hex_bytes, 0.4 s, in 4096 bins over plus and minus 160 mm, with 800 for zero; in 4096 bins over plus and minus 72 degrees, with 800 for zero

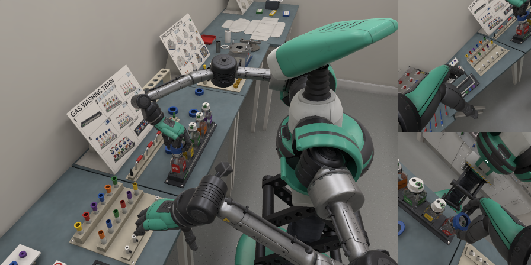R -95 754 882, 1 100 0, 98 -1 -18, 41, tips 17 19 124, 24 76 125, 6 75 125, -10 43 56, -22 42 51. L -74 610 415, 1 100 0, 86 -1 -50, 96, tips 15 12 123, 21 -106 124, 4 -106 125, -13 -107 122, -28 -104 102. Base. Camera 908, -1 62 79, 100 2 0

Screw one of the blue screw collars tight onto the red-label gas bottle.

7FD7FC8847FF7FA800B96800800800800800800800800800800800800800800800800800800800800800000800800800800800800800800800800800800800800800800800800
